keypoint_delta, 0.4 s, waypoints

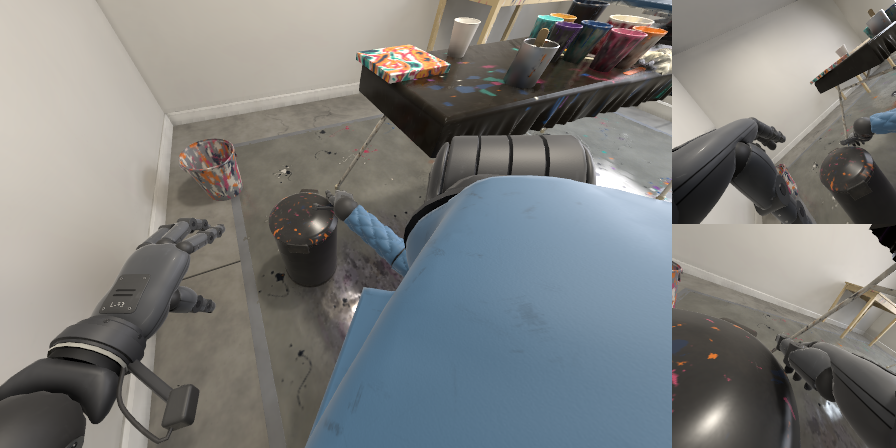R 2 654 563, -18 97 18, 21 -14 97, 0, tips 67 95 79, 27 81 105, 6 85 111, -16 79 105. L -195 315 157, 2 85 53, 2 53 -85, 96, tips 17 13 122, 29 -106 123, 6 -107 125, -18 -107 121. Camera 985, 0 79 61, 100 0 0

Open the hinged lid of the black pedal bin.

R483501488501499505501498504t499501500i500501500m500500500r500500500 L510507518498501500501500500
